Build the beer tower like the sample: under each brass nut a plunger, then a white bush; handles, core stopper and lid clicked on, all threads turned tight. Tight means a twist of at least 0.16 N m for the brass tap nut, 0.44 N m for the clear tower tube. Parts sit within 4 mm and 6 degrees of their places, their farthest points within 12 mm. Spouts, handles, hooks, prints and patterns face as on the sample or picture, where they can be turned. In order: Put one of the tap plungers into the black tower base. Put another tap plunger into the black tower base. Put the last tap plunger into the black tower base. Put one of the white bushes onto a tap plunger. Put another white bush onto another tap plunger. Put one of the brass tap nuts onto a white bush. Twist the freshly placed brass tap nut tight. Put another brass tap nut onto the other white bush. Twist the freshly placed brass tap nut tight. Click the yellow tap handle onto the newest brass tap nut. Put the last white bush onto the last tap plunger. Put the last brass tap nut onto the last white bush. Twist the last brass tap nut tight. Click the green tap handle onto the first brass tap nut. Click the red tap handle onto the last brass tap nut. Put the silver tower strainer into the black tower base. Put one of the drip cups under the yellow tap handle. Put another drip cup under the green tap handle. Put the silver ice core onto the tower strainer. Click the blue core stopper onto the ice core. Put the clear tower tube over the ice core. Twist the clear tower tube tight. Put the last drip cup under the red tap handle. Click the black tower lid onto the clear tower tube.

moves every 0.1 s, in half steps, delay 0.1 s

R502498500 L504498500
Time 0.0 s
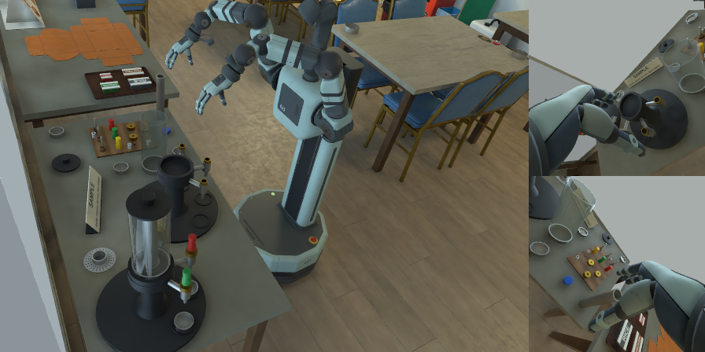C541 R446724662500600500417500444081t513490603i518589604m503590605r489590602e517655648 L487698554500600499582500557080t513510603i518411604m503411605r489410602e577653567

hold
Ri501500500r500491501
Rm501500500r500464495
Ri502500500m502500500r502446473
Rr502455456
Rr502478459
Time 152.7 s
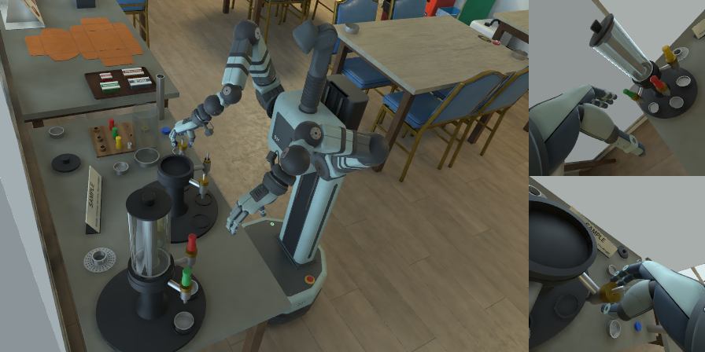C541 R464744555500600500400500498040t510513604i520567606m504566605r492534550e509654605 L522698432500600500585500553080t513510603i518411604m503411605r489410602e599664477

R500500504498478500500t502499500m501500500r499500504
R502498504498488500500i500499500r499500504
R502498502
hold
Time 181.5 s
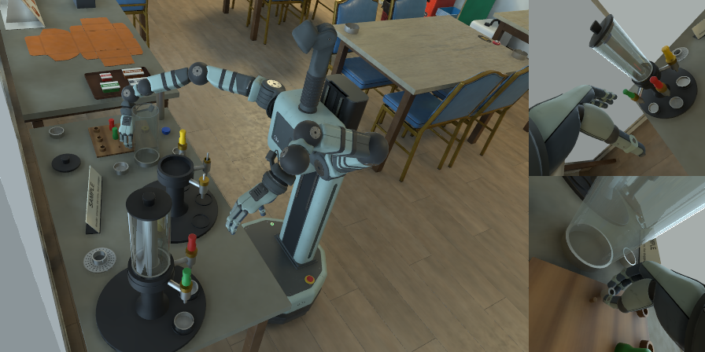C541 R404791604500600500499500400010t512528605i520551606m505550606r492534556e469717636 L522698432500600500585500553080t513510603i518411604m503411605r489410602e600664477

Rt501506498i500499499m500497499r500500499
Rt501511497i499499499m500495498r500500497
Rt501508497m500496498
Rt501508498i499497499
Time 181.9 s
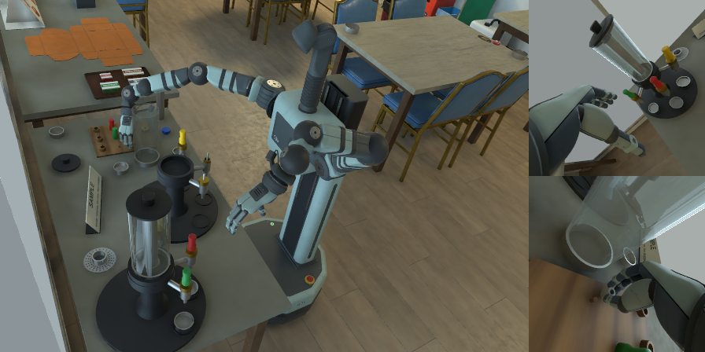C541 R404791604500600500499500400008t513530604i520552605m505550605r492534554e469717636 L521698432500600500585500553080t513510603i518411604m503411605r489410602e600664477

Rt500507498r500500498
Rr500500498
Rr500500498
hold
R502494500r500500498
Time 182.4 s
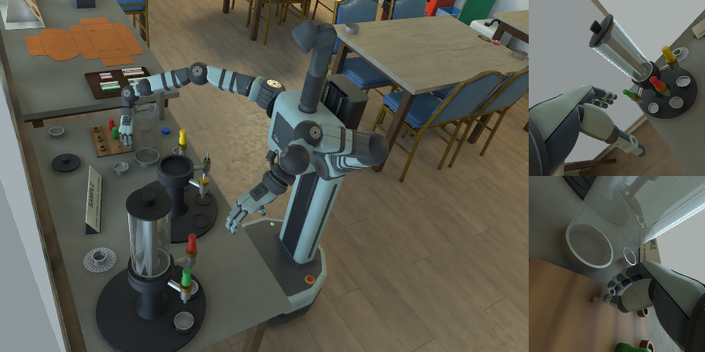C541 R404791604500600500499500400008t513530604i520552605m505550605r492534551e469717636 L521698432500600500585500553080t513510603i518411604m503411605r489410602e600664477

R502480500
R502460500
R504432504r500501498
R503410506
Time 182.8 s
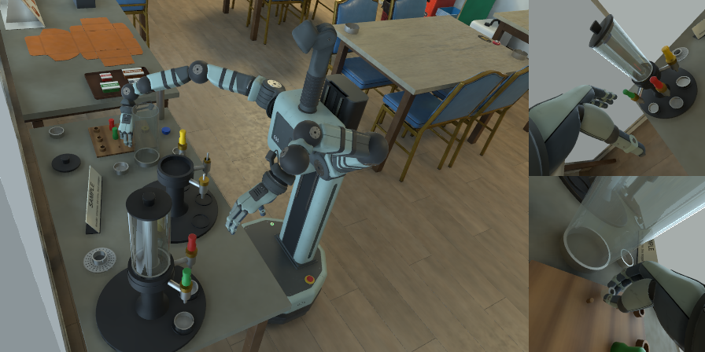C541 R404786604500600500499500400008t513530604i520552605m505550605r492534549e470711638 L521698432500600500585500553080t513510603i518411604m503411605r489410602e600664477

R503396514
R502390520
R504386524r500501499
R510388525
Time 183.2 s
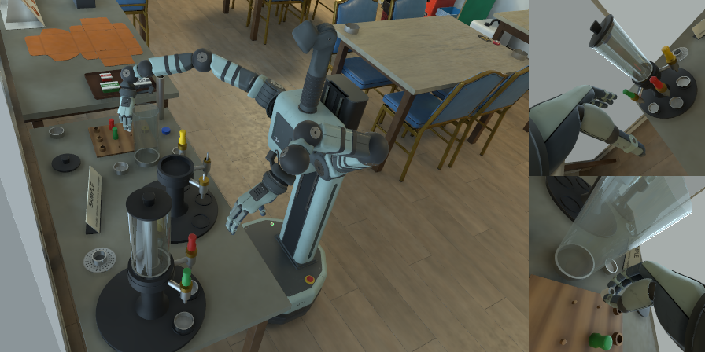C541 R404764608500600500499500400008t513530604i520552605m505550605r492535548e473699640 L522698432500600500585500553080t513510603i518411604m503411605r489410602e600664477

R518388522e520446500
R531390515e526442502
R546396500t499507498i500496499
R561404489502500500500t499508497m500495498
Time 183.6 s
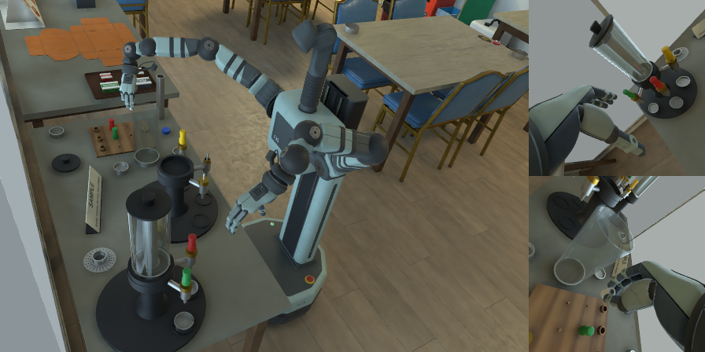C541 R408742611500600499498499400008t513530604i520552605m505550605r492536547e479686643 L521698432500600500585500553080t513510603i518411604m503411605r489410602e600664477

R573420472t500510497i499495499
R582432457
R585446445
R586458437m500494498
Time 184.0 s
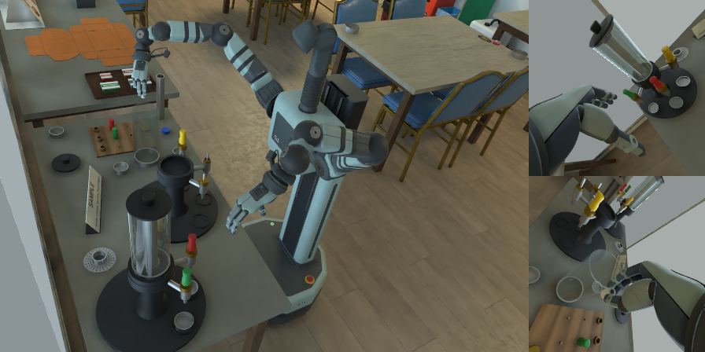C541 R423726604499600500498500400008t512530604i520551605m505550605r492536547e491674650 L522698432500600500585500553080t513510603i518411604m503411605r489410602e599664477

R586468433
R586474431
R584480427
R585484423
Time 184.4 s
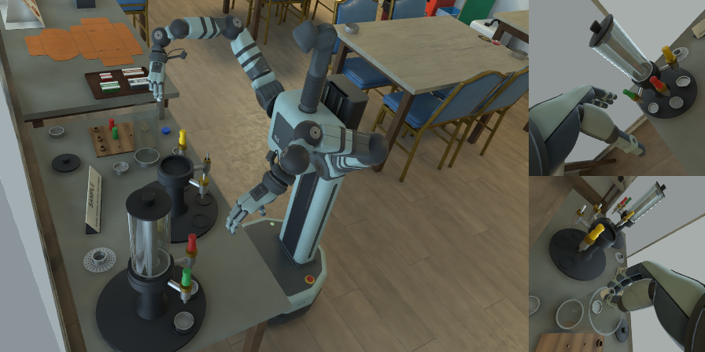C541 R441719590500600500498500400008t512530604i520551605m505550606r492536547e497672655 L521698432500600500585500553080t513510603i518411604m503411605r489410602e599664477

R583488423
R583494423e491504493
R581498422e481506486
R581500420e484498477
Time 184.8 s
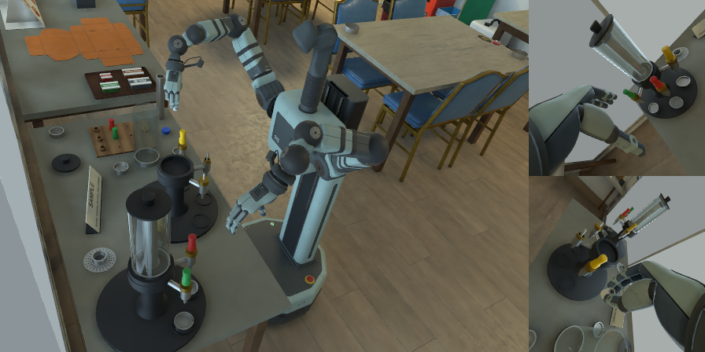C541 R458718573500600500498500400008t512530604i520551605m505550606r492536547e496672654 L522698432500600500585500553080t513510603i518411604m503411605r489410602e599664477

R579502420
R581508418
R581514418
R577520420
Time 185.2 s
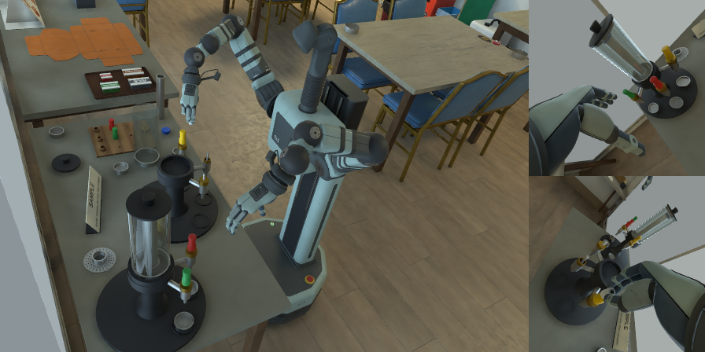C541 R474719555500600500498500400008t512530604i520551605m505550606r492536547e495668645 L522698432500600500585500553080t513510603i518411604m503411605r489410602e599664477

R568530427
R557538441
R535542465
R515538487
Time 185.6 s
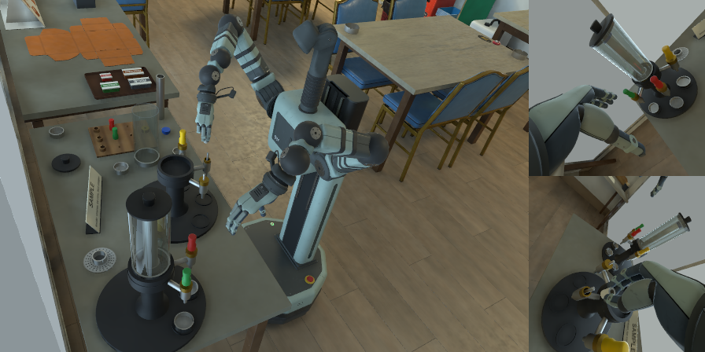C541 R487725541500600501498501400008t512530604i520551605m505550606r492536547e493665634 L522698432500600500585500553080t513510603i518411604m503411605r489410602e599664477

R502522500
hold
hold
hold
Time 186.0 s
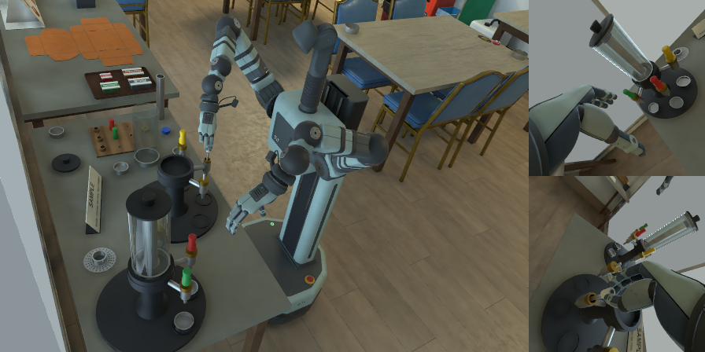C541 R487730540500600500498500400008t512530604i520551605m505550606r492536547e492665633 L522698432500600500585500553080t513510603i518411604m503411605r489410602e599664477

hold
hold
R500500504
R499500506
hold
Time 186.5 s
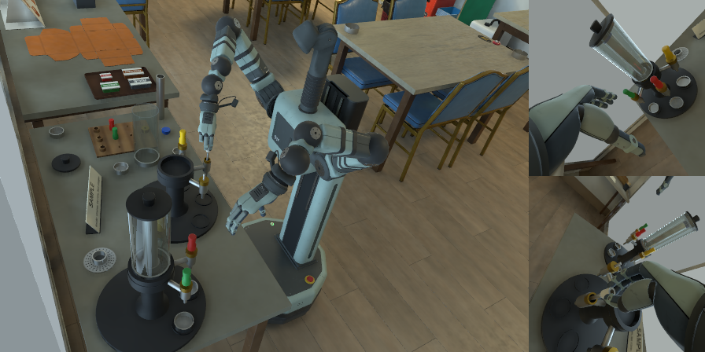C541 R487730540500600500498500400008t512530604i520551605m505550606r492536547e492665633 L522698432500600500585500553080t513510603i518411604m503411605r489410602e599664477

hold
hold
R502502502494500499500
R502506502490500499500
R502508504492500499500
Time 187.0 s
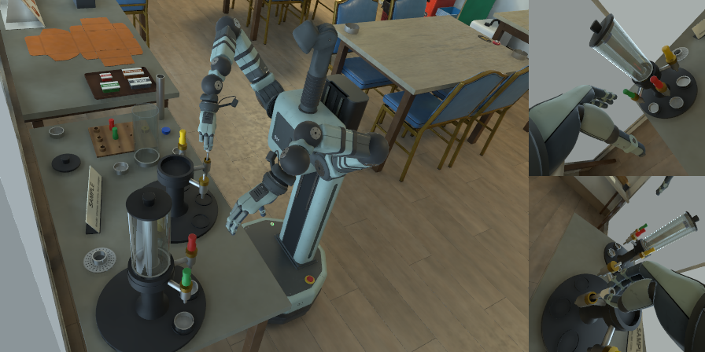C541 R487730540500600498499498400008t512530604i520551605m505550606r492536547e491667635 L522698432500600500585500553080t513510603i518411604m503411605r489410602e599664477

R500510504
R500508502
R502508502
R502508502e492508499
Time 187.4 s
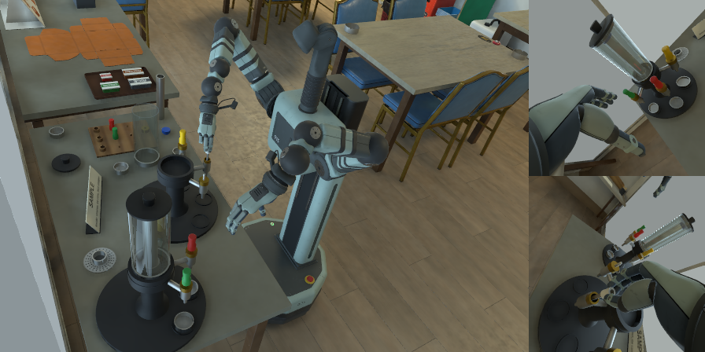C541 R487732540500600495498495400008t512530604i520551605m505550606r492536547e490668635 L522698432500600500585500553080t513510603i518411604m503411605r489410602e599664477

R502506502e490508499
R500502502
hold
R502500502
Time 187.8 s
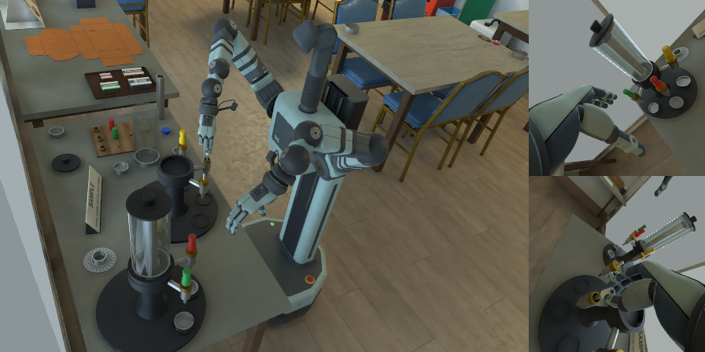C541 R487733540500600495498495400008t512530604i520551605m505550606r492536547e489669635 L522698432500600500585500553080t513510603i518411604m503411605r489410602e599664477

hold
R502502502
R500514502
R500528502
R502530502
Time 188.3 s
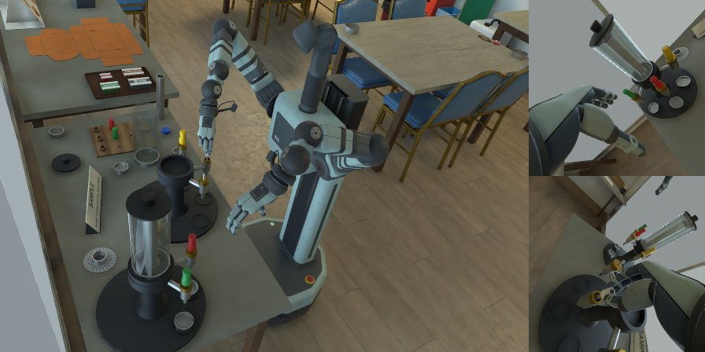C541 R487736540500600495499495400008t512530604i520551605m505550606r492536547e488670635 L522698432500600500585500553080t513510603i518411604m503411605r489410602e599664477

R502524502
R502522504
R502520504t501507498i500497499m499495498
R500512502t500502499i500499499m500498499
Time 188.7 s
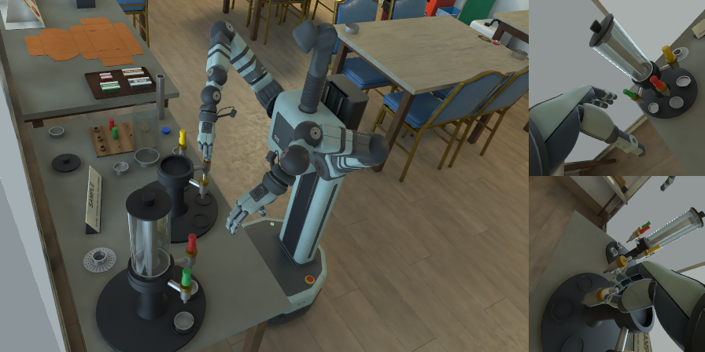C541 R487741540500600495498495400008t512530604i520551605m505550606r492536547e487671634 L522698432500600500585500553080t513510603i518411604m503411605r489410602e599664477

R500504502t500499500i500501500m500501500
hold
Ri500501500m500501500
Rt500499500i500501500m500501500
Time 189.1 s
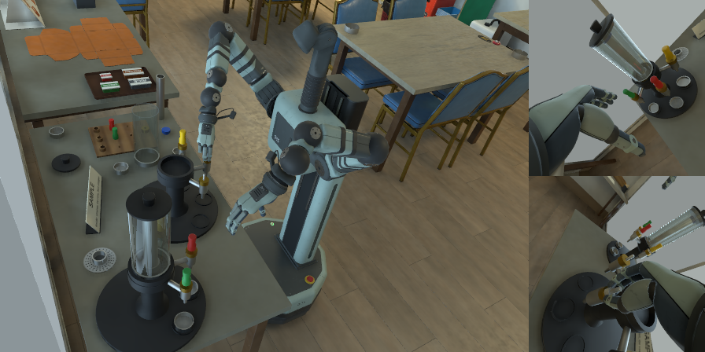C541 R487742540500600495498495400011t513529604i520553605m505551606r492536547e486671634 L522698432500600500585500553080t513510603i518411604m503411605r489410602e599664477

Rt500497500i500503500m500503500
Rt500492500i499507500m500507500r500499502
Rt500494500i500505500r500499504
Ri500502500m500503500r500500505
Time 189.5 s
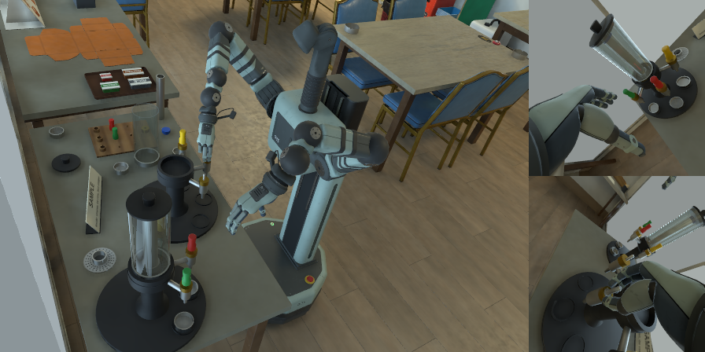C541 R487742540500600495498495400022t512523605i519558605m505557606r492535549e486671634 L522698432500600500585500553080t513510603i518411604m503411605r489410602e599664477

Rr500499505
Rr500499504
Ri500499500r500499503
hold
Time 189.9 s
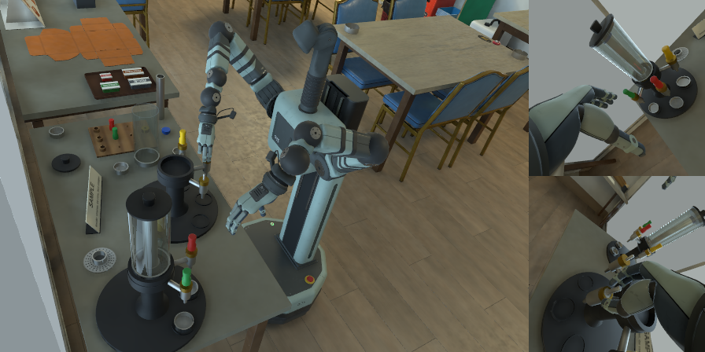C541 R487742540500600495498495400023t512522604i520557605m505557606r492534555e486671634 L522698432500600500585500553080t513510603i518411604m503411605r489410602e599664477

Rr500500501
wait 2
R502480502
R502458502t500498500i500501500m500501500
R500444502t500495500i500505500m500505500
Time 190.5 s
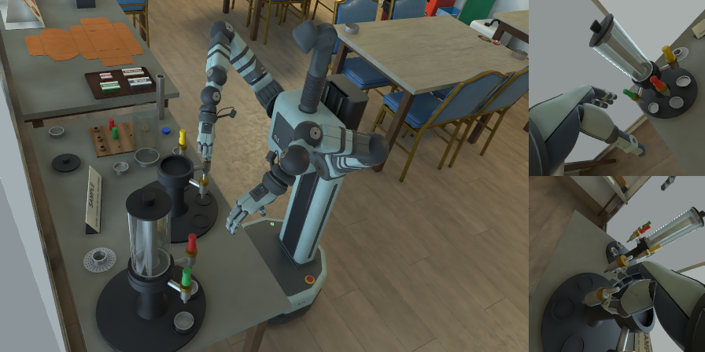C541 R487738540500600495499495400023t512522604i520557605m505557606r492534555e488670635 L521698432500600500585500553080t513510603i518411604m503411605r489410602e599664477

R495442508500502500500t500492500i500508500m500508500
R474442526500510500500t500490500i500510500m500510500
R450444548500518500500
R432452567500524500500
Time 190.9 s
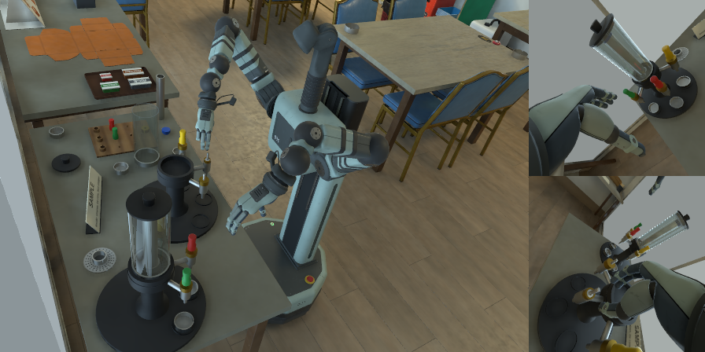C541 R482726545500600495492495400042t512512605i520567605m505567606r492534555e492668641 L522698432500600500585500553080t513510603i518411604m503411605r489410602e599664477

R423462576502526500500
R421472582502524500500e504528552
R421478582502524500500e494538550
R421486584502524500500e490544543
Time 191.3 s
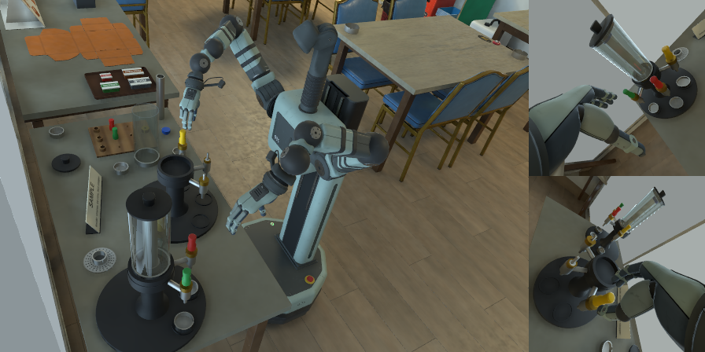C541 R466720561499600496474496403045t512510604i520568605m505568606r492534555e494673653 L522698432500600500585500553080t513510603i518411604m503411605r489410602e599664477

R423492586502524500500e495538538
R424498588502524500500e493540536
R426502588502524502500e496534530
R426510588502524502500e500530526
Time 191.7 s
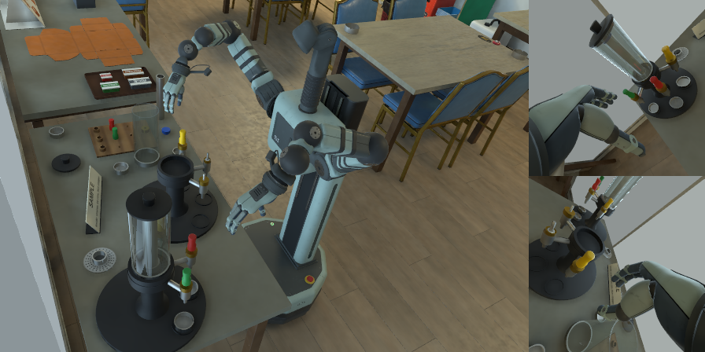C541 R450720580499600497458497409045t512510604i520568605m505568606r492534555e493682661 L522698432500600500585500553080t513510603i518411604m503411605r489410602e599664477

R428516588502524500500e496534524
R432524589502524500500e494536522
R434532589502524500500
R439540587502526500500
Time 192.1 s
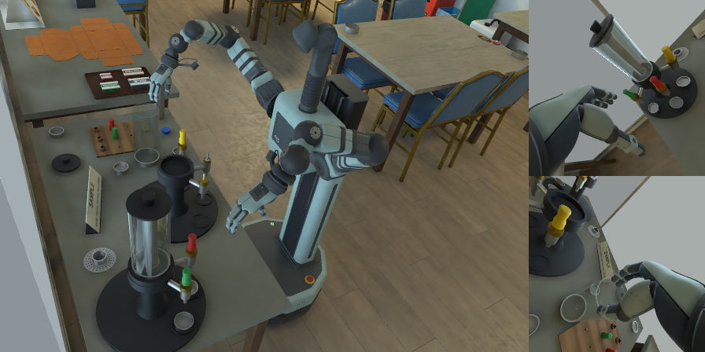C541 R435725598499600498443498418045t512510604i520568605m505568606r492534555e493689666 L521698432500600500585500553080t513510603i518411604m503411605r489410602e599664477

R443546586500526500500
R447556582500524500500
R449564580502524500500
R456574575502524500500
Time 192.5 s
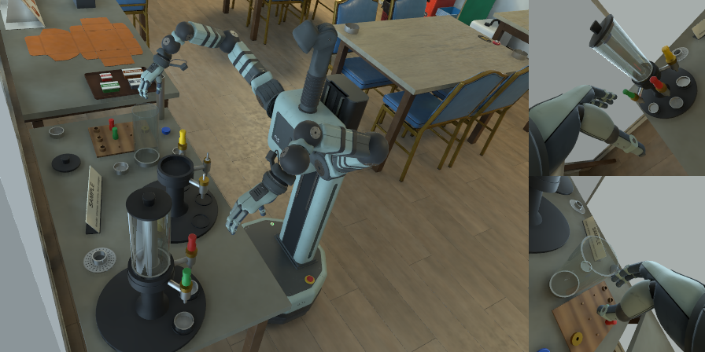C541 R423737616499600499429499429045t512510604i520568605m505568606r492534555e493697671 L522698432500600500585500553080t513510603i518411604m503411605r489410602e599664477

R462580569502524500500
R469588564500522500500
R475594554500520500500
R480604546502520500500
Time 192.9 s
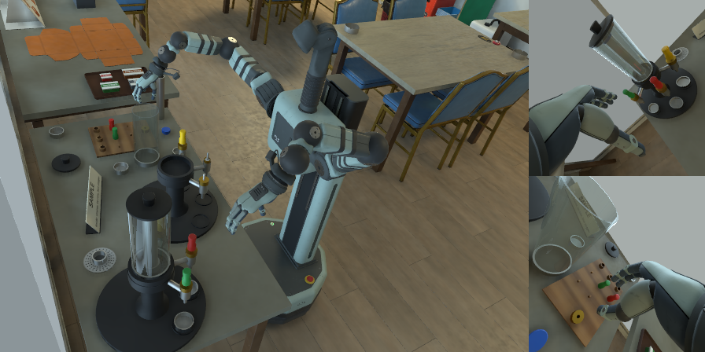C541 R416755629500600499419500442045t512510604i520568605m505568606r492534555e494707675 L521698432500600500585500553080t513510603i518411604m503411605r489410602e599664477

R485606537502518500500
R492606527500514500500
R497604518500510500500
R499584508
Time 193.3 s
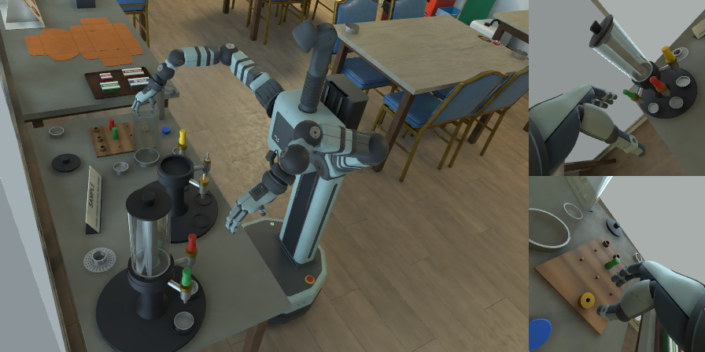C541 R414778636501600500413501450045t512510604i520568605m505568606r492534555e495713676 L521698432500600500585500553080t513510603i518411604m503411605r489410602e599664477

R500560502500502502500
R502530500
hold
hold
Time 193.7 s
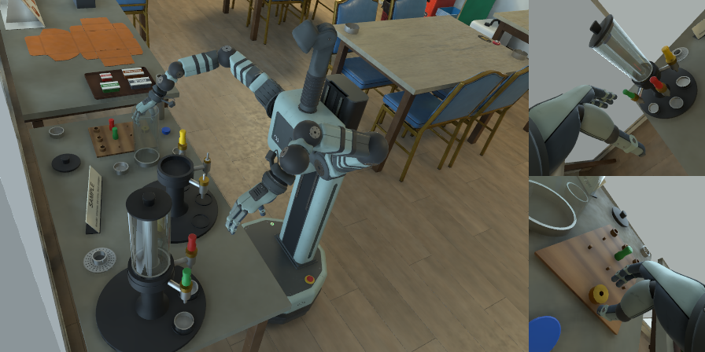C541 R413787636500600500413500451045t512510604i520568605m505568606r492534555e494715676 L521698432500600500585500553080t513510603i518411604m503411605r489410602e599664477

hold
R502498500
hold
R502506496
R505518492
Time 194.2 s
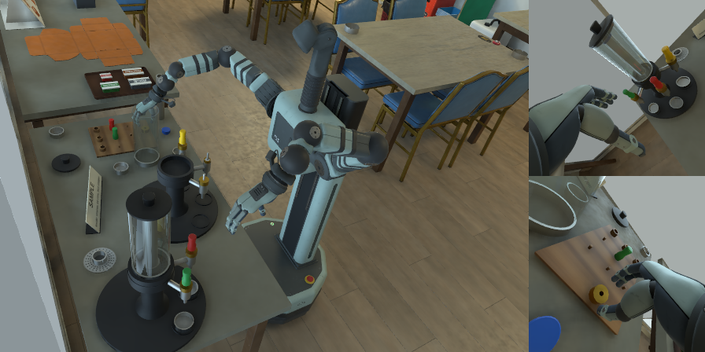C541 R413787636500600500413500451045t512510604i520568605m505568606r492534555e494714676 L521698432500600500585500553080t513510603i518411604m503411605r489410602e599664477

R505528492
R502530494
R502524498
hold
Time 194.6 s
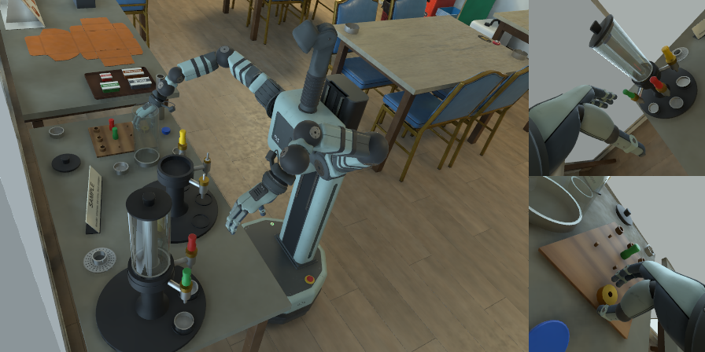C541 R414793635500600500413500451045t512510604i520568605m505568606r492534555e492714674 L521698432500600500585500553080t513510603i518411604m503411605r489410602e599664477

hold
hold
Rt500505500i500497500m500496500
R502500498t500508500i500493500m500492500
Rt500511500i500490500m500489500
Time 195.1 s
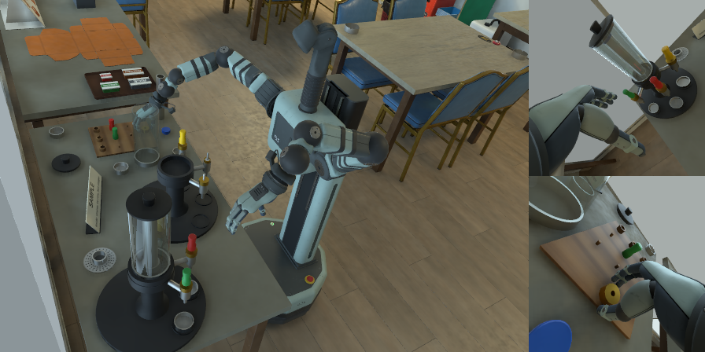C541 R414793635500600500413500451042t512512605i520567605m505567606r492534555e492714674 L521698432500600500585500553080t513510603i518411604m503411605r489410602e599664477

Rt500505500m500494500
Rt500504500i500495500m500494500
Rt501502500i500499500m500497499
Rt501508498i500497499m500495498r500500499
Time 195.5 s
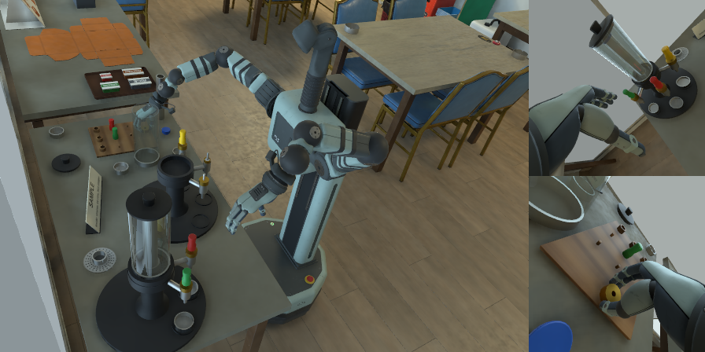C541 R414794635500600500413500451029t512517605i520559606m505559606r492534555e492714674 L521698432500600500585500553080t513510603i518411604m503411605r489410602e599664477

Rt501514496i499495498m500493497r500500497
Rt501515496i499494498
Rt501515496m500491497
Ri499494499r500500498
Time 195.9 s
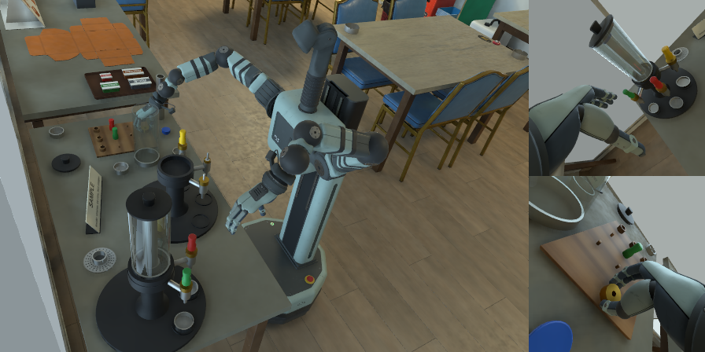C541 R414794635500600500413500451027t513519604i520558605m506559606r492534552e492714674 L521698432500600500585500553080t513510603i518411604m503411605r489410602e599664477

Rt500512497i500495499m499492497r500500498
Rt500510498i500496499m499493498r500500498
Rr500500498
Rr500500498
R504496498r500501498
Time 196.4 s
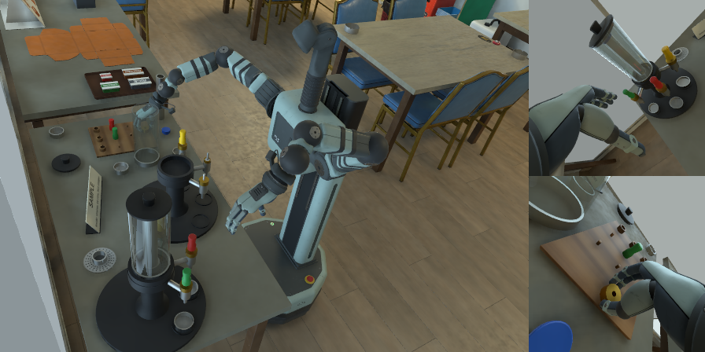C541 R414794635500600500413500451027t513519604i520558605m505559606r492534550e492714674 L521698432500600500585500553080t513510603i518411604m503411605r489410602e599664477

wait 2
Rr500501499
hold
R502494500
R502478500
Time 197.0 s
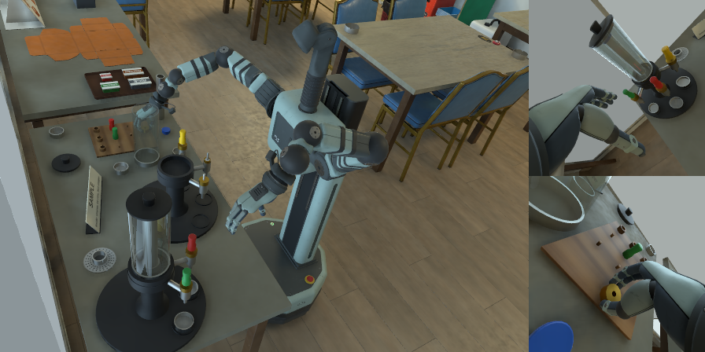C541 R414794635500600500413500451027t513519604i520558605m505559606r492536548e492714674 L521698432500600500585500553080t513510603i518411604m503411605r489410602e599664477

R502456500
R504428498500498500500
R508406497500496500500
R515392491500486500500
